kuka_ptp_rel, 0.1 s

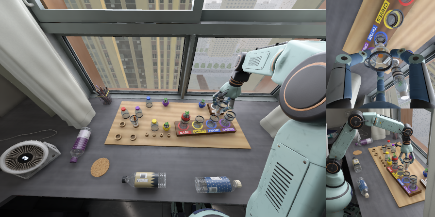R joints 14 19 85 2 66 -20, 496 -121 237, 0 0 -100, 99 10 0, 52, tips 0 -33 147, 30 17 146, -30 17 146. Torso joints 204. Base. Camera 55 212 691, 67 1 -74, 2 -100 0

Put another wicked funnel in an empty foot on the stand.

PTP_REL {A1 0.02, A2 0.51, A3 0.64, A4 0.03, A5 -1.13, A6 -0.08}
GRIP(36.9)
